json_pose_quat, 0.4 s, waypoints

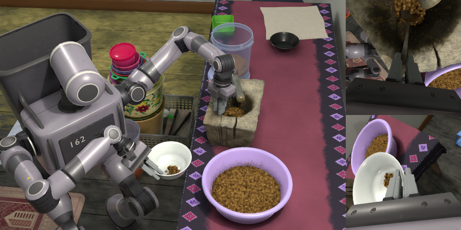R 436 99 168, 63 40 -66, 15 -90 -40, 11. L 315 473 160, 2 -11 -99, 99 14 0, 13. Camera 1407 -470 1492, -61 40 -68, 59 80 -5
{"right": {"position": [0.436, 0.099, 0.168], "rotation": [0.220, -0.911, 0.001, -0.348], "gripper": 0.011}, "left": {"position": [0.315, 0.473, 0.160], "rotation": [0.043, 0.655, 0.753, -0.037], "gripper": 0.013}}

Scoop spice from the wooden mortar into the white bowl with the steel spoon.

{"right": {"position": [0.435, 0.100, 0.169], "rotation": [0.222, -0.911, 0.001, -0.348], "gripper": 0.000}, "left": {"position": [0.315, 0.477, 0.156], "rotation": [-0.013, 0.657, 0.754, 0.012], "gripper": 0.000}}
